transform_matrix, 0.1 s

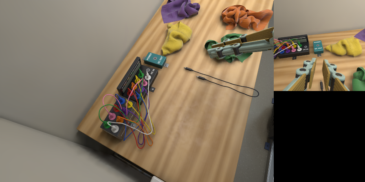R 805 372 193, 76 -6 -65, -21 -96 -16, 20. Base. Camera 822 806 615, 34 -36 -87, -87 -47 -14
matrix: 0.618 -0.212 0.757 0.805 -0.257 -0.964 -0.060 0.372 0.743 -0.157 -0.650 0.193; gripper: 0.020
base: 0.000 0.000 0.000

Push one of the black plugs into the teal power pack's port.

matrix: 0.541 -0.071 0.838 0.789 -0.073 -0.997 -0.037 0.369 0.838 -0.042 -0.544 0.154
